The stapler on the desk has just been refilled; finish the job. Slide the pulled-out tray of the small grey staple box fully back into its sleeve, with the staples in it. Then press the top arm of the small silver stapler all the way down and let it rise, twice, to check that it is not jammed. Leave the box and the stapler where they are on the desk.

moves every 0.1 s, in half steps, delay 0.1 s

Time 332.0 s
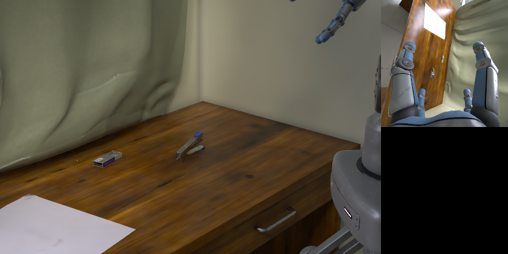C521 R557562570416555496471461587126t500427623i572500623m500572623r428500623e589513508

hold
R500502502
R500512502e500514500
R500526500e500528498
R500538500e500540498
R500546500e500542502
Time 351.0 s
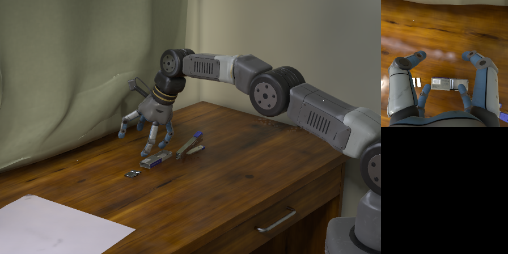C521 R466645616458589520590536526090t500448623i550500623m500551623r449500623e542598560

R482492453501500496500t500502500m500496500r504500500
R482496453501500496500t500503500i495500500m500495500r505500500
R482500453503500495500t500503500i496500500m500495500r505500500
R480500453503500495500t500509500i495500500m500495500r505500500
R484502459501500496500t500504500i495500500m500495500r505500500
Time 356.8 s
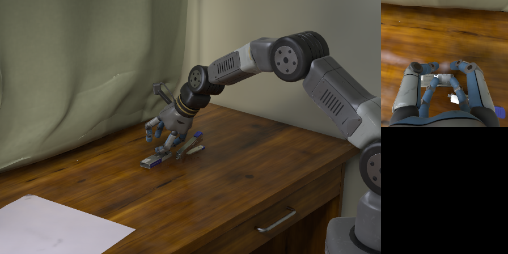C521 R476649622448578535585545528035t500477623i523500623m500525623r475500623e551579557

Rm500494498
hold
Rr506500498
R500500500497502497500
R501504504491504490500
R503506505491504488500m500493498
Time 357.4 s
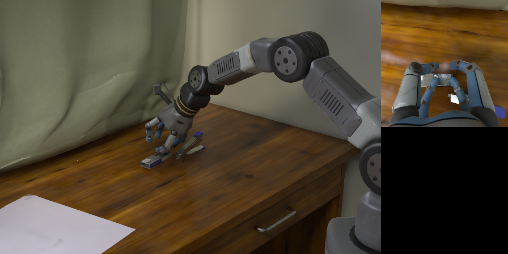C521 R476649622449579535586544527035t500477623i523500623m500525623r475500623e551580557

R505506503
R504502499r507500498
R503498497
R503498497
Rm500492497
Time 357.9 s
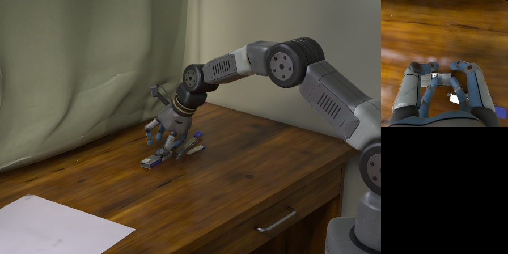C521 R477651622454583532588540523035t500477623i523500623m500525624r475500623e550582558

Rt500497501i503500500m500495498r504500498
R502496500m500496498
R500494502t500494500i506500500m500500498r500500498
R499494502m500501498r499500498
R499490502t500494499i506500499m500504498r496500498
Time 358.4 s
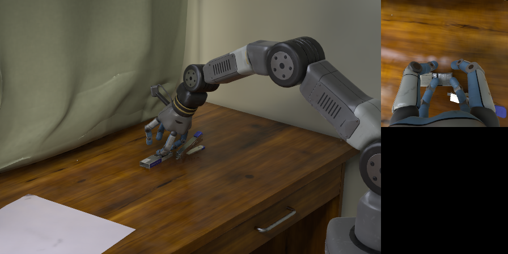C521 R477651622454583532588540524038t500473624i526500623m500525623r475500623e550582558

R498484500t500496500i504500500m500505499r495500499
R498482500t500495500i506500500m500509501r491500501
R499486502
R499490502498500500500t500495500i506500500m500509502r492500502
R499490502498500499500t500496500m500506501
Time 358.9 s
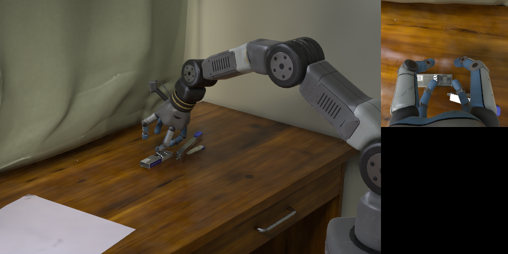C521 R476648623454583532588540524053t500466623i533500623m500532622r468500622e550582558

R498490500496498499500t500494500i506500500m500507501r493500501
R498490500r495500500
R498492500498500500500t500494500i506500500m500506500r494500500
R498492499496500499500
R498492499t500494500i506500500m500506500r494500500
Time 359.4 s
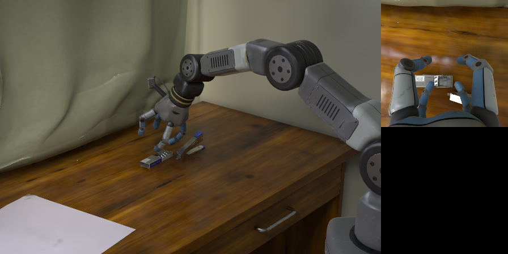C521 R475646623454584529588540523068t500459623i540500623m500541623r459500623e549584559

R498492499498498500500
R498494499496498499500t500494500i506500500m500506500r494500500
R498496499t500496500i505500500
R498496499498500500500t500495500i507500500m500506500r494500500
R497494497498498500500t500496500i505500500
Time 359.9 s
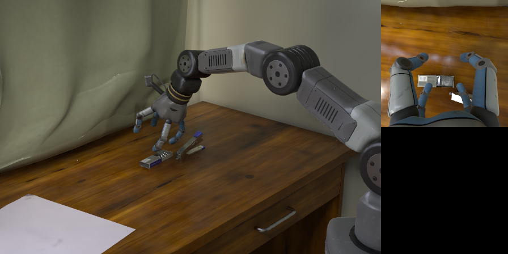C521 R474645623455585526589540523083t500452623i547500623m500548623r452500623e548587560

R498494499t500494500i506500500m500506500r494500500
R498496500498500500500r495500500
R498496500
hold
hold
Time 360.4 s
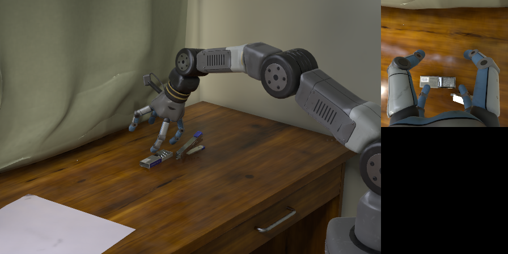C521 R473645623454585524588541522096t500445623i554500623m500554623r446500623e547589561

R502496510502500501500
R503496520507500502500
R501498531509502504500
R501500537512502505500
R501504539512502505500
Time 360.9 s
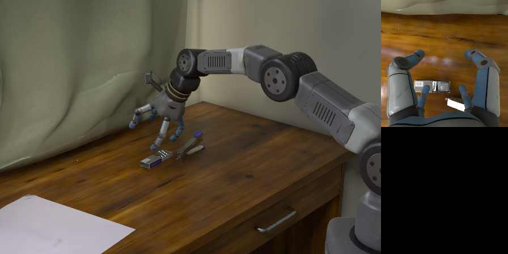C521 R473644628453583529588542524096t500445623i555500623m500555623r445500623e547591562

R502508534512502505500
R501510522510502506500
R503512512507502504500
R506506500
R509500496
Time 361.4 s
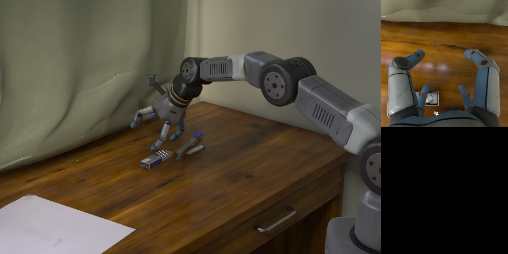C521 R473648635450578537586543526096t500445623i555500623m500555623r445500623e548594564

R511498493
R511496493
R509496494
R507496494
R501492498
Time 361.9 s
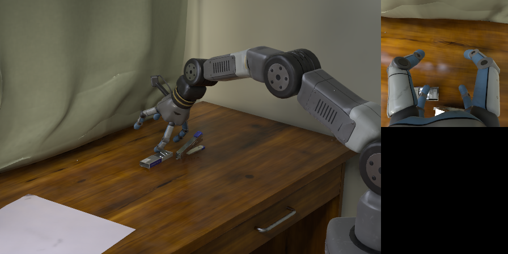C521 R475648633450578537586543526096t500445623i555500623m500555623r445500623e549589563

R497486505
R499490519
R503498530
R503504522
R504508507
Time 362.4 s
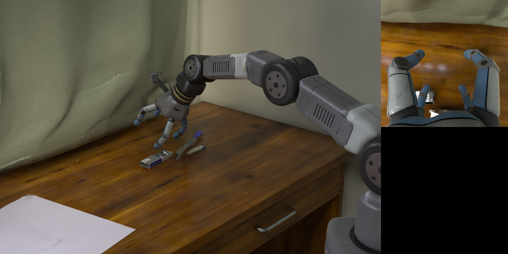C521 R475647637450578537586543526096t500445623i555500623m500555623r445500623e549594565

R505504497
R509498494
R511496493
R511498493
R509498494
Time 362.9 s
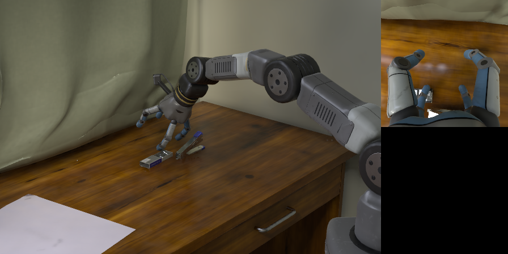C521 R476648637450578537586543526096t500445623i555500623m500555623r445500623e550592565

R507496494
R507492496
R502486493
R495484479493500498500
R486482462486500493500
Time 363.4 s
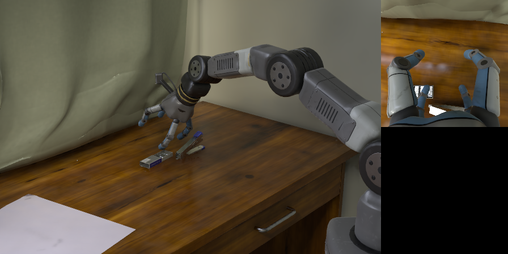C521 R477646635450579536587543526096t500445623i555500623m500555623r445500623e551589564

R482486453486500493500
R482494451486500493500
R486496462488498495500
R489498474493498498500
R497500486496500499500
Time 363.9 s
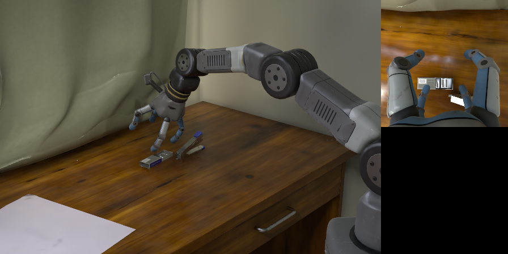C521 R473645623455585526589541521096t500445623i555500623m500555623r445500623e547589561

R501498496
hold
hold
R498498499t500497500i503500500m500503500r497500500
R496498499500500502500t500496500i505500500m500505500r495500500
R493500498499500502500t500495500i506500500m500506500r495500500
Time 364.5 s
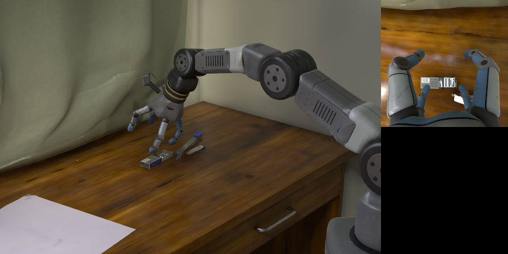C521 R472645622455586525589541521097t500444623i555500623m500555623r445500623e547589560

R493502498499500502500t500496500r496500500
R491504498499500502500t500495500i505500500m500505500r495500500
R493504498499500504500t500496500i504500500m500504500
R494508500t500495500i506500500m500506500r494500500
R496508499t500496500
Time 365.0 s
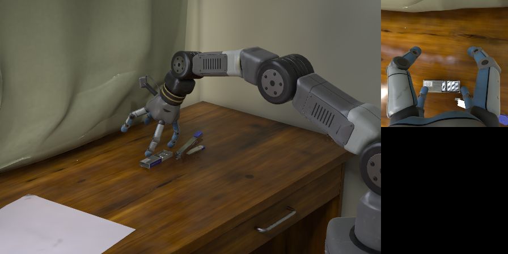C521 R470646622453585524588543520112t500437623i563500623m500562624r437500624e546591561

R496508499t500495500i505500500m500505500r495500500
R498504500t500497500
R500502500
R502502500t500502500i498500500m500498500r502500500
hold
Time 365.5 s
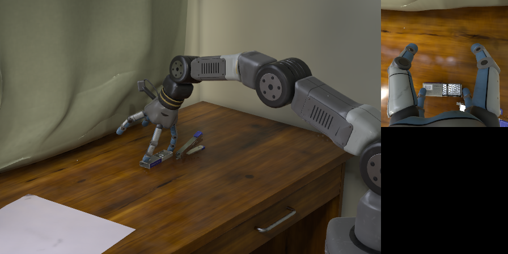C521 R468648622452585524588544520124t500431623i569500623m500569623r431500624e545594561

R503502495t500504500i496500500m500496500r504500500
Rt500504501i496500501m500496501r504500501
R501502496500500500500t500504501i495500501m500495501r505500501
R501502496t500504501
R501504496500500502500i497500501
